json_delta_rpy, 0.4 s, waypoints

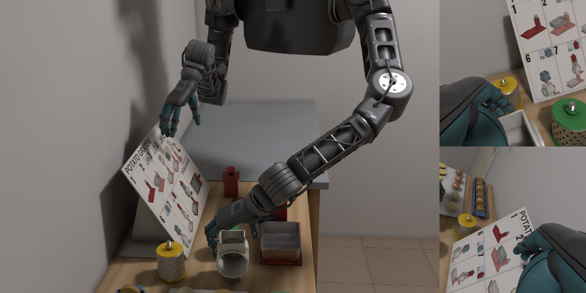R 400 -133 295, 0 0 -100, 100 0 0, 96, tips 15 -12 123, 21 106 124, 4 106 125, -13 107 122. L 567 166 122, -28 -20 -94, -59 81 1, 84, tips 15 3 125, 21 -96 126, 4 -96 125, -12 -97 122. Base. Camera 1344 772 749, -72 -59 -37, -62 78 -5

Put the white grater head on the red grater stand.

{"right": {"position": {"x": 0.2, "y": 0.1, "z": 0.0}, "rotation": {"roll": 0.2, "pitch": 0.1, "yaw": 0.1}}, "left": {"position": {"x": -0.1, "y": -0.1, "z": -2.3}, "rotation": {"roll": 0.0, "pitch": -0.1, "yaw": 0.0}, "grip": 0.83, "thumb": {"thumb_x": 0.0, "thumb_y": -3.0, "thumb_z": 0.0}, "index": {"index_x": 0.0, "index_y": 4.0, "index_z": 0.0}, "middle": {"middle_x": 0.0, "middle_y": 5.0, "middle_z": 1.0}, "ring": {"ring_x": 0.0, "ring_y": 5.0, "ring_z": 0.0}}}
